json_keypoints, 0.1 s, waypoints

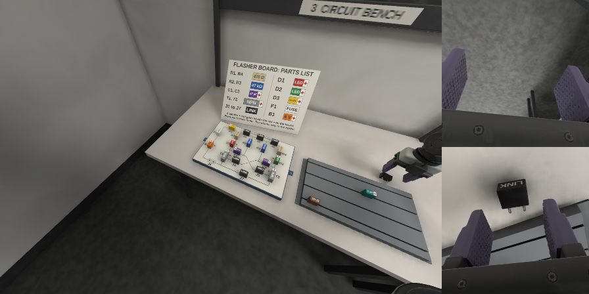R 189 -770 38, 0 0 -100, -92 -39 0, 55. L 526 452 264, 0 0 -100, 64 -77 0, 94. Base. Head -25 52. Camera 228 -32 551, 56 -26 -79, -42 -91 0
{"right": {"points": [189.8, -769.9, 157.5, 223.7, -755.2, 37.4, 154.9, -784.7, 37.7]}, "left": {"points": [525.4, 451.9, 383.7, 562.3, 408.3, 263.8, 489.3, 495.9, 263.7]}, "base": [0.0, 0.0, 0.000], "head": [-0.435, 0.906]}

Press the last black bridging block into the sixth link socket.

{"right": {"points": [190.3, -770.1, 115.7, 220.7, -757.1, -4.4, 159.3, -783.5, -4.2]}, "left": {"points": [526.0, 451.3, 384.4, 562.9, 407.7, 264.5, 489.9, 495.3, 264.3]}, "head": [-0.428, 0.909]}
